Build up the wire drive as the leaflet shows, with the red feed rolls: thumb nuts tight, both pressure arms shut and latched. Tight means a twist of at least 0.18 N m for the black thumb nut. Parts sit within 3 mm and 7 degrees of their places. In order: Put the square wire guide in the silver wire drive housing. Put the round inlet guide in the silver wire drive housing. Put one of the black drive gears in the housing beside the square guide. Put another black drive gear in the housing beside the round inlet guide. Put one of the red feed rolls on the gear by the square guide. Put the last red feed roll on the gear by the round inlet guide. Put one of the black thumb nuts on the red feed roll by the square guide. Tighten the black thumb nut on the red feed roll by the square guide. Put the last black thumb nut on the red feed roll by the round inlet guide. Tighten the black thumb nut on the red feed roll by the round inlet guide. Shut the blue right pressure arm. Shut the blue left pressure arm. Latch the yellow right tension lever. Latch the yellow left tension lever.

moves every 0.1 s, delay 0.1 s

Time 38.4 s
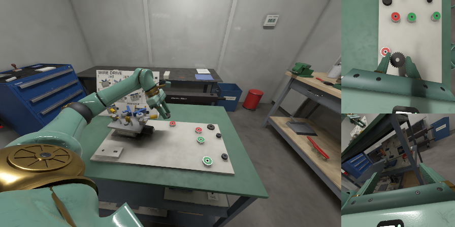C536 R586664233476507597594527521110e565606147 L492588369548587486470501405041e413558330 E540536

L437491486499506501500
L437491486500506501500
L441491487500505500500
L446491488500504500500
L457496491
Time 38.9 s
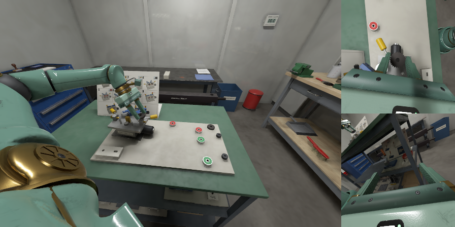C536 R586664233477507597594527521110e565606147 L461584362547586481462501408041e395526313 E540536

L474505495500502501500
L487508498
L495505499
hold
hold
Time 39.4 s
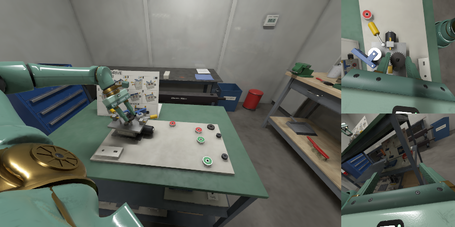C536 R586664233477507597594527521110e565606147 L454586360546587480460500408041e394522310 E540536

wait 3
L501503499499500499500
L501508499
L501513500500500499500
L501516500
L500517499
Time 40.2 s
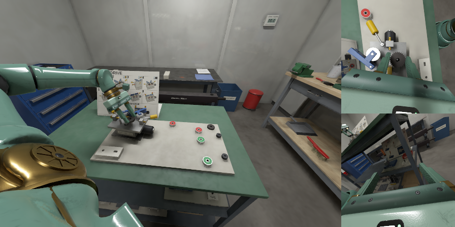C536 R586664233477507597594527521110e565606147 L454591360547586480460500408041e394524311 E540536

L500516499
L500513499
L500508499
hold
L499502499
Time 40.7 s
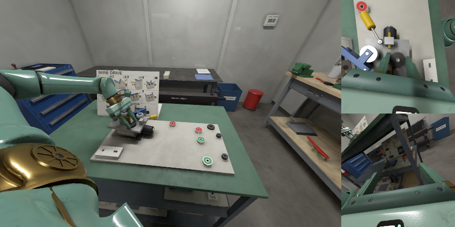C536 R586664233477507597594527521110e565606147 L454597360547586480460501408041e394526312 E540536

hold
hold
L500502500500500500510
L500502500500500500506
hold
hold
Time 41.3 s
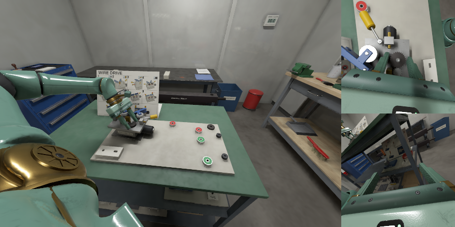C536 R586664233477507597594527521110e565606147 L454597360547586480460500408047e394526312 E540536

L500494500
L500484500
L506477501
L517477502500499500500
L533485504500498500511
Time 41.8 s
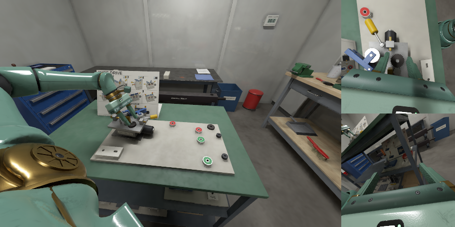C536 R586664233477507597594527521110e565606147 L458590361547586480461500408047e394525312 E540536

L550494506500496499500
L561499507499495499500
L565501508500494499500e528575532
L565504509500493498500e540572530
L567505509500493498500
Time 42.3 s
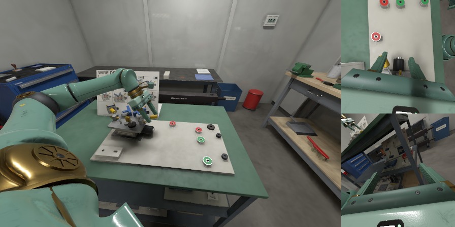C536 R586664233477507597594527521110e565606147 L491589365550585484470500405058e407554327 E540536

L566508508500492498500
L566509508501492498500
L564510508501492498500
L564511508500493498500
L565511508500493498500
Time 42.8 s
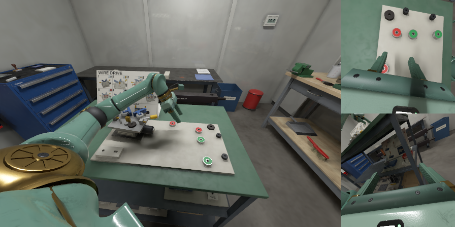C536 R586664233477507597594527521110e565606147 L526594370554584490483499401058e435569337 E540536

L564511508501493498500
L563510508501493498500
L563510508501494498500
L557511507501495498500
L546512506501495499500e545502493
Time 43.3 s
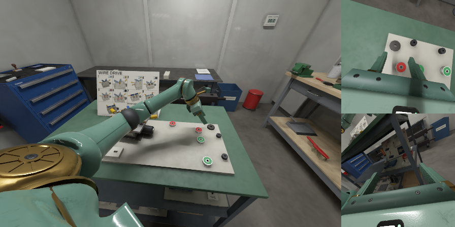C536 R586664233477507597594527521110e565606147 L555599373557582495493499400058e464572339 E540536

L529514505501496499500
L513518503
L502515502501499499500
L499508501
hold
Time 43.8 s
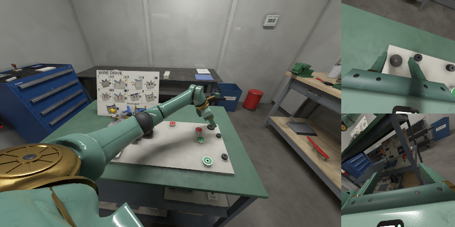C536 R586664233477507597594527521110e565606147 L563605375558582498497500400058e472574336 E540536

L499500500
hold
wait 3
L499507500
L499515501500499501500
L499518500
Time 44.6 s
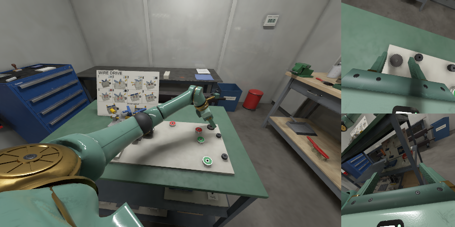C536 R586664233477507597594527521110e565606147 L563609375557582498497500400058e472575336 E540536

L499514500
L499508500
L500502500
hold
hold
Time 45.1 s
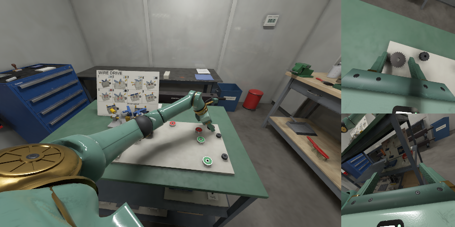C536 R586664233477507597594527521110e565606147 L563613375557582498498500400058e472577335 E540536

L499500500500500500460
L499500500500500500460
L500499500500500500460
hold
L497494500
L492486499
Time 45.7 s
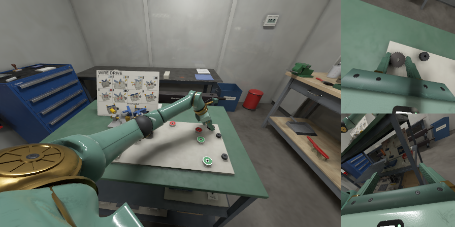C536 R586664233477507597594527521110e565606147 L563612375557582498498499400041e472577335 E540536

L478479498500501500500
L459479496500502500500
L444480496500502499500e445502504
L437481495500502500500e441500501
L436481494499503500500
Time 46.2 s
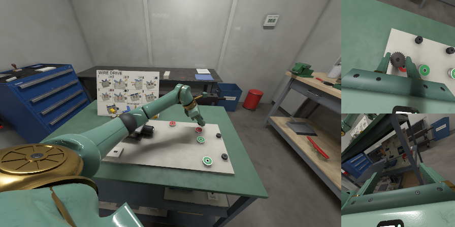C536 R586664233476507597594527521110e565606147 L541602373557582498496501400041e450576337 E540536

L436481494499504501500
L435481494499504501500
L434481494499503500500
L435480494499503500500
L435480494499504500500
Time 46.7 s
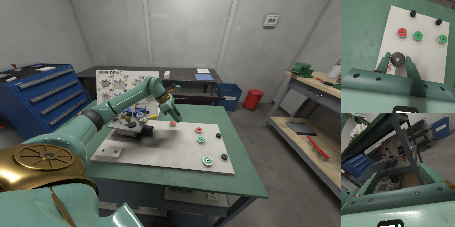C536 R586664233476507597594527521110e565606147 L507592370557582495491500400041e419567332 E540536

L439482495499504500500e452466479
L446485495500503501500e457456478
Re500499500 L452488495500503501500e463428478
L450489494500504501500e473404474
L442488496500503500500
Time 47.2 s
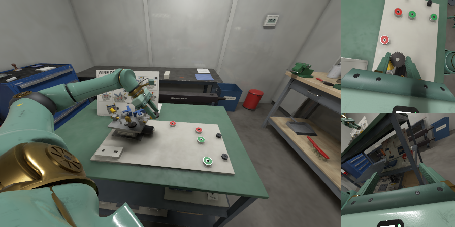C536 R586664233477507597594527521110e565606147 L476585367556582490484500401041e398535320 E540536

L434490497500501500500
L432495496500502500500
L435498495
L440499495500502500500
L454503496499502501500
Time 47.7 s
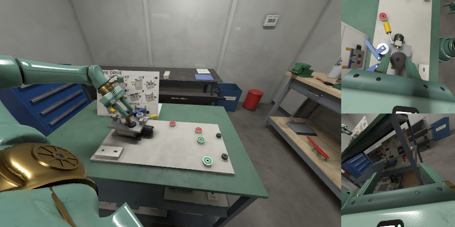C536 R586664233477507597594527521110e565606147 L443583364557582490481500402041e392516305 E540536

L472509497499502501500
L487510499
hold
hold
hold
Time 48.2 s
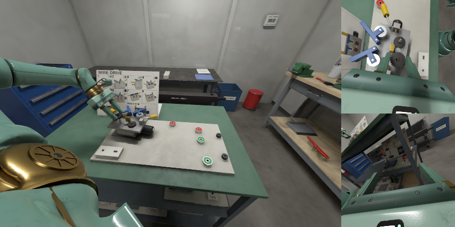C536 R586664233477507597594527521110e565606147 L439586364556582488480499402041e392516304 E540536

hold
L501504500
L501508500
L501513500
L500516500
L500518499
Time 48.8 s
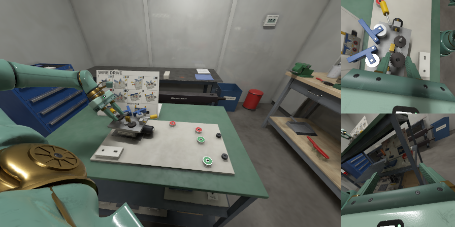C536 R586664233477507597594527521110e565606146 L439590364556582488480499402041e392518305 E540536

L500516499
L500513499
L500508499
L500504499
hold
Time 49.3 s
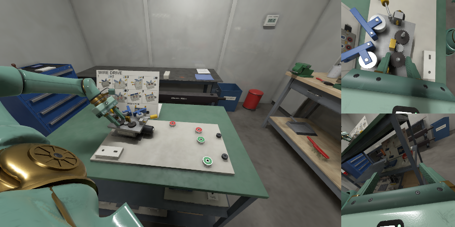C536 R586664233477507597594527521110e565606147 L439597364556582488480500402041e392521307 E540536

hold
L501501499500500500510
L501501499500500500506
hold
hold
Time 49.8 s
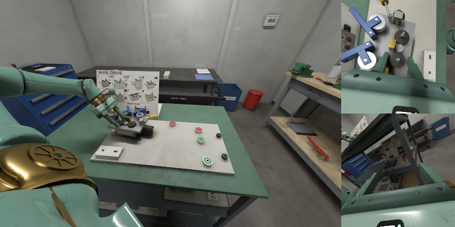C536 R586664233477507597594527521110e565606146 L439597364556582488480500402051e392521307 E540536

L500493500
L500481500
L501470500
L504464500
L517471500500500500509
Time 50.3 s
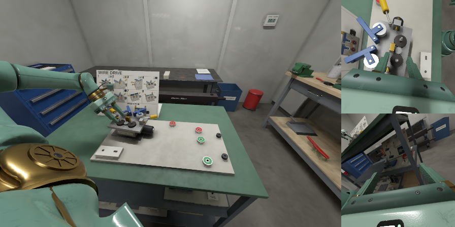C536 R586664233477507597594527521110e565606147 L440586364556582488480500402047e392517304 E540536

L536485501
L553496502
L563500502
L565500502
L566500501500500499500
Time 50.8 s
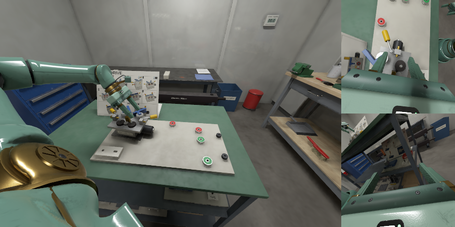C536 R586664233477507597594527521110e565606147 L470583365555583488479499402056e396522313 E540536

L561500500e513570532
L549501501e520595528
L542499504501498498500e530583524
L543499503
L553501501
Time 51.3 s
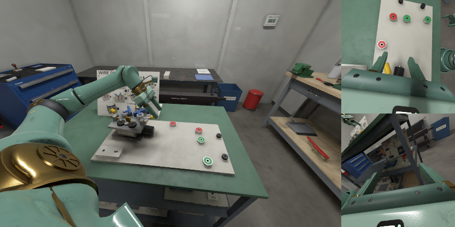C536 R586664233477507597594527521110e565606147 L492583366556582488480499402056e409558327 E540536

L562500502
L567504502
L565510501
L562520501
L557530501
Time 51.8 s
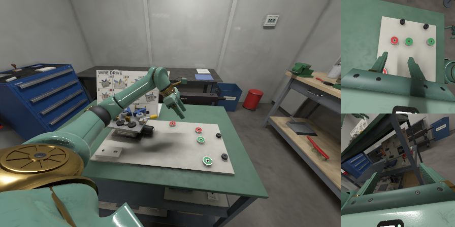C536 R586664233477507597594527521110e565606147 L529588367556582488480499402056e437569338 E540536

L550537501
L541540501e536521495
L524534501e522518493
L509526500
L500515500
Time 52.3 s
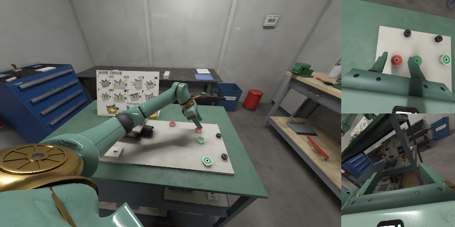C536 R586664233477507597594527521110e565606147 L544605368556582488480500402056e453577337 E540536

hold
hold
hold
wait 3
L499500500
hold
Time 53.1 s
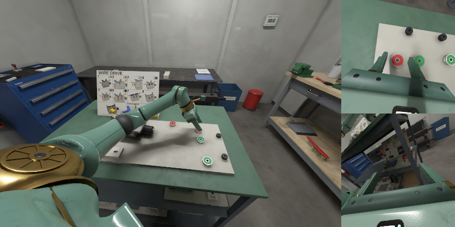C536 R586664233477507597594527521110e565606147 L543606368556582489480500402056e453578337 E540536

hold
hold
L500507499500501500500
L500514498
L500517498
L499514499
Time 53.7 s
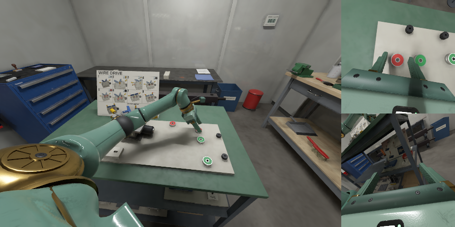C536 R586664233477507597594527521110e565606147 L544610367556582488479500402056e453580335 E540536

L499508500
hold
hold
hold
L500500499500500500460
L500500499500500500460
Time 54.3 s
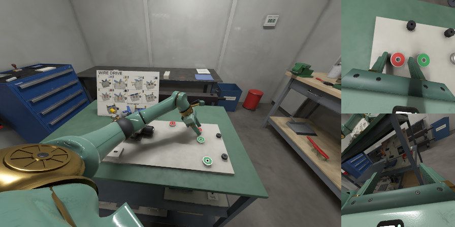C536 R586664233477507597594527521110e565606147 L543612367556582488479500402056e452581335 E540536

L500500500500500500460
L499499500500500500490
L497494500501500500490
L494485500500500500490
L482477499500500500500
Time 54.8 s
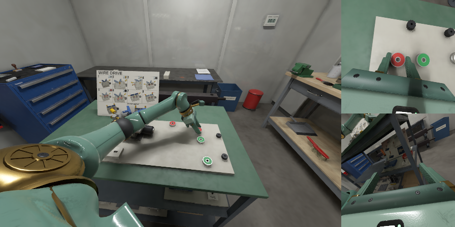C536 R586664233477507597594527521110e565606147 L542610367556582488479500402038e451580335 E540536

L465474497500501500500
L451473496
L444474497e452487495
L442476496499502500500
L441479496
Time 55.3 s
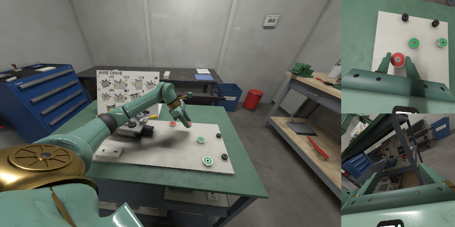C536 R586665233476507597594527521110e565606147 L518597366556582488478501402038e429573334 E540536

L440481496500502501500
L437484496500502500500
L442487496499502500500
L452489496499502500500
L461491496500503501500e469433484
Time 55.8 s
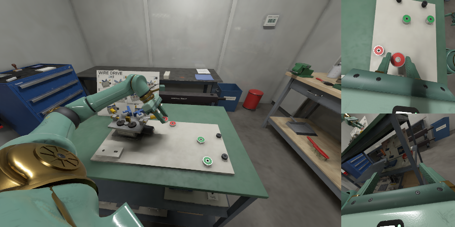C536 R587664233476507597594527521110e565606147 L491590364556582486476500403038e404556324 E540536

L463491496e480409483
L453487498500501500500e486411475
L443486498e489437471
L442486498
L451491497500501501500
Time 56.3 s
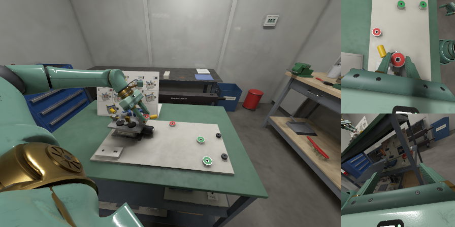C536 R587664233477507597594527521110e565606147 L464584362556582485474500404038e396520311 E540536

L467499498
L483506499
L493506500
hold
hold
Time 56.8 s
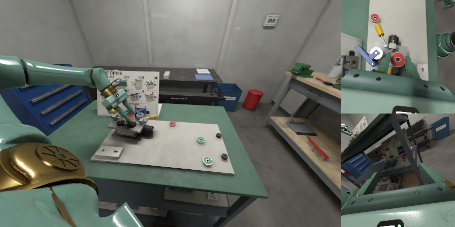C536 R586664233477507597594527521110e565606147 L455586361555582484473500404038e394517308 E540536

hold
hold
L499504498500500499500
L499510497499500498500
L499515498
L499517499
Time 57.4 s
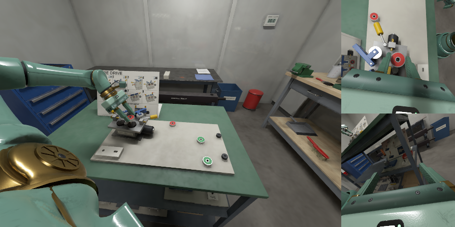C536 R586664233477507597594527521110e565606147 L455589360556581484473500404038e394519309 E540536

L499515499
L500511499
hold
hold
hold
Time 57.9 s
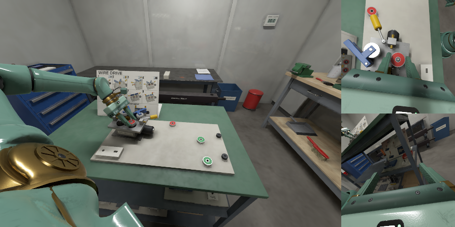C536 R586664233477507597594527521110e565606147 L454594360556581484473500404038e394521310 E540536

L500501499500500500510
L500501499500500500507
hold
L500499500
L500493500
L500483500
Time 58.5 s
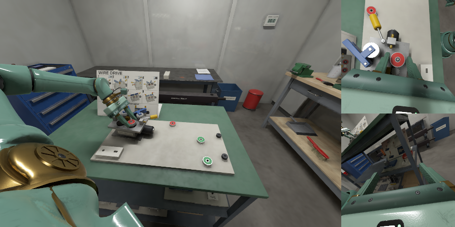C536 R586664233477507597594527521110e565606147 L454594360556581484473500404045e394520309 E540536

L508480503500499501500
L522485508500498502500
L535494513500495504511
L545499517500493505500e510528524
L549500517500492506500e511559529
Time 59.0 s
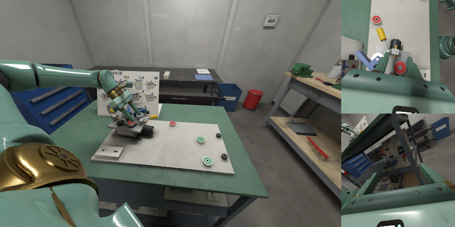C536 R586664233477507597594527521110e565606147 L468588365552584487479498402056e397525316 E540536

Re500501499 L542501516500491506500e516587528
L536502517501489505500e526583525
L536500516502490505500e536556524
L541508515501490506500
L549519518501488508500
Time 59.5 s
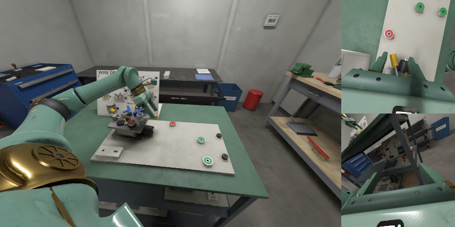C536 R586664234477507597594527521110e565606147 L488589374545589496496497400056e412559330 E540536

L549528519502488508500
L542531516503490507500
L529530511502492505500
L513526505502495503500
L502518502
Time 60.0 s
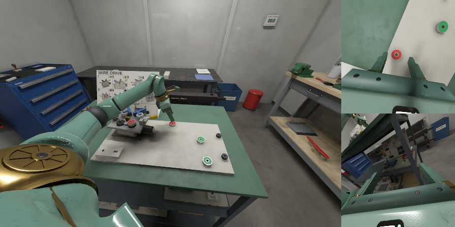C536 R586664233477507597594527521110e565606147 L507603381535594503513499401056e431569336 E540536

L499509500
hold
hold
hold
hold
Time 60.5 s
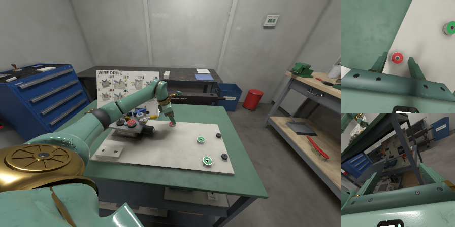C536 R586664233477507597594527521110e565606147 L507606381534594505514500401056e431570336 E540536

L499507499500499501500
L499514499
L500517499
L500515499
L500509499
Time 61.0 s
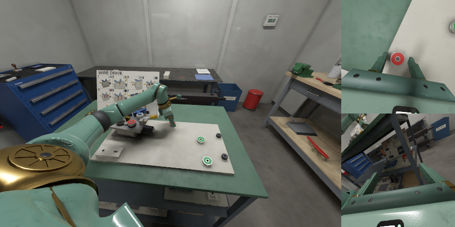C536 R586664233477507597594527521110e565606147 L507613381534594505515500401056e431572335 E540536

hold
hold
hold
L499499500500500500460
L499499500500500500460
L500499500500500500460
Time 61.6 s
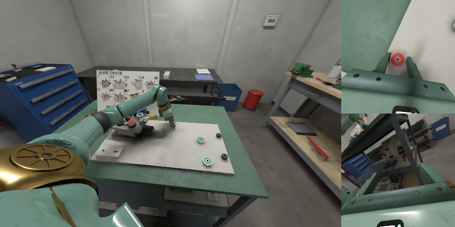C536 R586664233477507597594527521110e565606147 L506613381534594505515500401038e431573335 E540536

L500500500500500500490
L499494499500500500490
L496483499500500500490
L488468497e490487502
L476455494500501500500e480480500
L467448492
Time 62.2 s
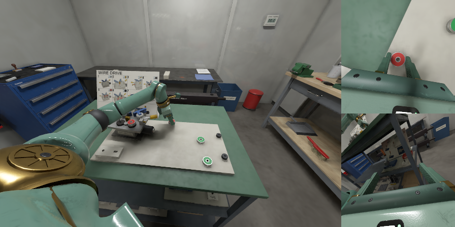C536 R586664233477507597594527521110e565606147 L503604380534594505515500401038e426568335 E540536

L461447490500502500500
L456454489
L449465487499502500500
L442477486499502500500
L440489485499503500500
